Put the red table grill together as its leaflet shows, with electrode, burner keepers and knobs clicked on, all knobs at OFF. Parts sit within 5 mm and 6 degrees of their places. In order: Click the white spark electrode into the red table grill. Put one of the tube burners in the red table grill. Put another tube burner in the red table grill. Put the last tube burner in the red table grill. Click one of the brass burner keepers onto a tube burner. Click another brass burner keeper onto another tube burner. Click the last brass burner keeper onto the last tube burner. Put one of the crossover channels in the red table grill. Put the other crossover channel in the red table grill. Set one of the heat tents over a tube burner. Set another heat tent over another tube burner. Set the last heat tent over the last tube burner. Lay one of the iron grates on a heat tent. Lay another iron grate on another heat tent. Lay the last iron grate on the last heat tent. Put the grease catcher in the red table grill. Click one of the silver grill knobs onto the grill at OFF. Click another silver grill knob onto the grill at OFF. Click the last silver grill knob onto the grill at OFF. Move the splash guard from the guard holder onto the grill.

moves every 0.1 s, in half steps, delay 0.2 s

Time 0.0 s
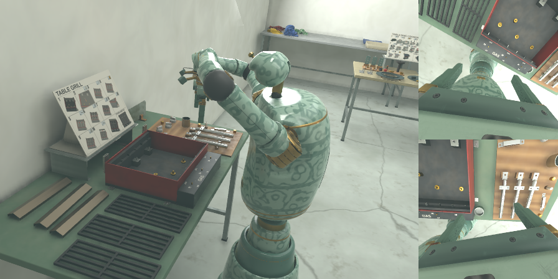C524 R500660705501600500501500600110e564621733 L505634598500600500502500600110e515580526

hold
R499502504500504500500 L495500505502504502500
R497508513500512500500 L485500515508508507500
R490514522500524500500 L472500531513514512500
R487520533500532500500e498520502 L462500543517520515500e489512506
R486524540500536500500 L453500549521524520500e473534508
R486526542500540500500 L449500550521524522500
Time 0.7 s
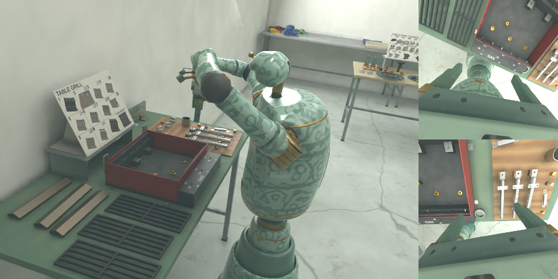C524 R498663709501600500516500599110e564623733 L500634604493599509512492599110e512582527

R484524540500540502500 L449500550521524522500
R484526540500540502500 L450498552520524524500
R486524540500540500500 L452498551518524527500
R486524542500540500500 L452498551518524529500
R484524540502538502500 L450498552518522529500
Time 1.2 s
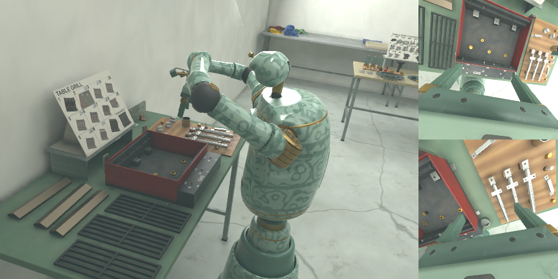C524 R494671721501600499554500584110e564625733 L486634619476592531539480590110e505593530

R484524540502538502500 L450498552518522529500
R484524540500540500500 L452496551516522529500
R486526540500540500500 L449496550515522532500
R486524540500540502500 L449496550515520532500
R484524540500538502500 L451496549515518532500
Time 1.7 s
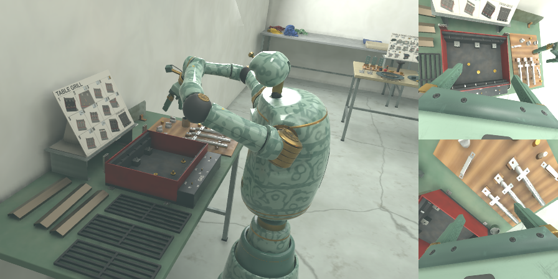C524 R490677731501600499578499562110e561625733 L474634631464580548559480578110e500604534

R484524540500538502500 L451494549515518534500
R484524542502540500500 L452494551513518534500
R486524540502540500500 L453496549511516534500
R486524540500540502500e481506496 L455496546511514534500e497524513
R486524540500538502500e478510494 L463494537510512529500e495538515
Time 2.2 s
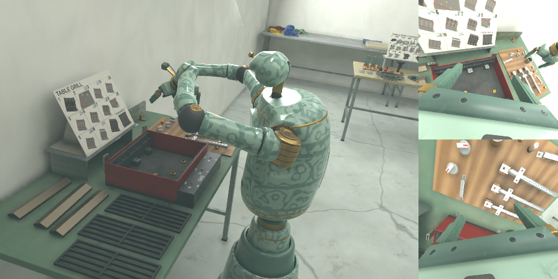C524 R486685743501600500596499527110e556624732 L460633646451559564576493564110e497615540

R486522538500536502500 L475494526507508521500
R488518529500530502500 L487496515505504513500
R492512522500522500500
R496506511500512500500
hold
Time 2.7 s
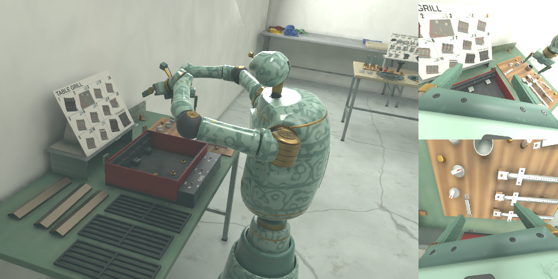C524 R483689751501600499600499500110e550625730 L455632651448550569580500560110e496621543

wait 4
R502498500
hold
hold
R502498502 L501498496
R509496506500492500500 L505488483499498496500
R517496513500484500500 L511478465498496490500
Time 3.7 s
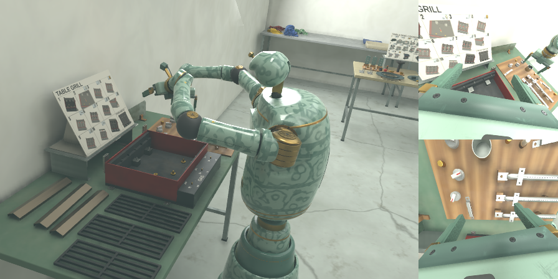C524 R483690752501600499600499499110e550625730 L455632650448549569580500560110e496621543

R527502523502474500500 L519482435495494485500
R533508530502466500460 L525494407493492479500
R538514533500462500460 L528504392493490475500
R538516535500460500460 L530510389492488473500
R540520536500460500466 L532514389490488473500
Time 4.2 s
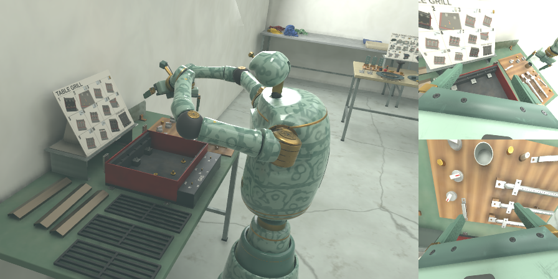C524 R488691757501600500598499520084e556627732 L459629635451558565576493564110e497616528

R540520534500460502500 L532518389490488473500
R538520535502460502500 L532522389488486474500
R538522535502460500500 L531524387488486474500
R538524535500462500500 L532524389488486474500
R538524535500462500500 L530524389489486476500
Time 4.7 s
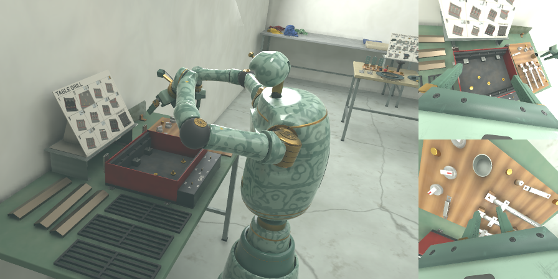C524 R499696766500600500584500554036e562630733 L467634606458573554565482574110e503613505

R538524535502460500500 L532526389489486476500
R538524535502460500500 L532526389489484476500
R538526535500460500500 L532528389487484476500
R538528535500460500500 L530530389487484478500
R536530535502462500500 L530530389487484478500
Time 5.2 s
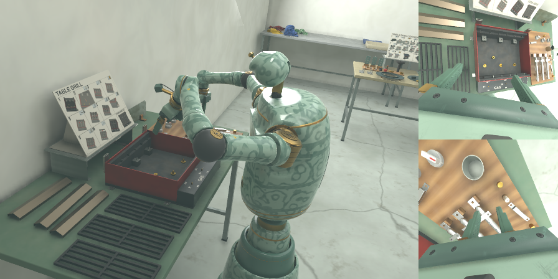C524 R509703775501600500559500580036e565632734 L474640577468585542550478584110e515613486

R533528532502464500500 L532530389485482479500
R525526523502472500500 L532532389485482479500
R517522515500482502500 L532532389486482481500
R508514507 L530534389486482481500
R503504503500498500500 L532534391484482481500
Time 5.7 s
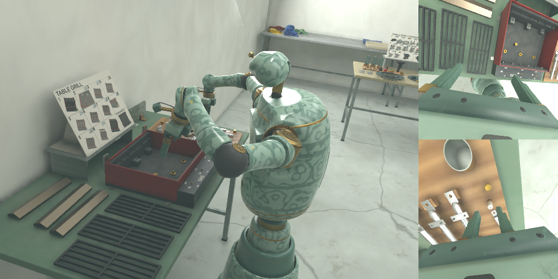C524 R517711783501600500531500595036e564634733 L482650545480594526531481593110e530616471

L532538391484484481500
L530538391484482483500
L530540391485482485500
L531544393483482485500
L528548402483484485500
